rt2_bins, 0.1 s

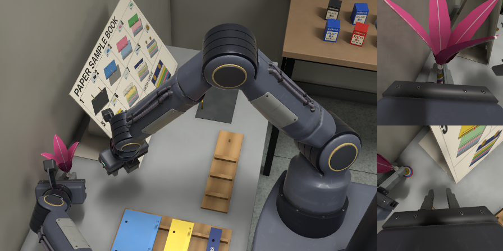R 535 -167 84, 23 -19 -95, -65 -76 0, 31. L 666 -127 52, 21 -79 -58, -97 -26 0, 12. Base. Camera 208 493 1134, 14 -61 -78, -98 -22 0

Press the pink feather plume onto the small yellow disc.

0 128 128 128 128 128 128 182 128 128 128 128 128 128 255 128 128 128
